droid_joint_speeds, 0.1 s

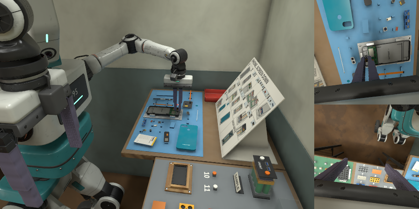R joints 10 134 22 108 -37 101 -152, 292 -330 285, 0 0 -100, 0 100 0, 128. L joints 112 57 -111 96 -78 86 -56, 477 329 37, 0 0 -100, -100 4 0, 9. Torso joints 247. Base. Camera 522 -582 568, -14 86 -49, 99 14 -3

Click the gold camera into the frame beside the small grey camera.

[0.00, 0.00, 0.00, 0.00, 0.00, 0.00, 0.00, 0.00, -0.01, 0.00, 0.00, 0.01, -0.01, -0.02, 0.01, 0.89, 0.000, 0.000, 0.000, 0.00]
